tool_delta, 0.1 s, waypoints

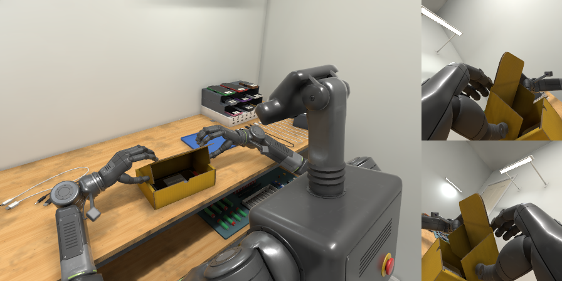R -6 438 751, -79 43 -43, -35 -90 -25, 53, tips 15 13 125, 21 80 125, 4 81 125, -12 82 122, -28 83 109. L -173 438 636, 69 43 58, -36 90 -24, 53, tips 15 -13 125, 21 -81 126, 4 -81 126, -13 -81 122, -27 -84 109. Base. Camera 1384, 1 47 88, 100 -3 0

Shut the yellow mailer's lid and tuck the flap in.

R500500501500501502499t500500500i499499501m500500500r500501500 L498502483500501499499t500501500i500500500m500498500r500498500l500500500 B500500500
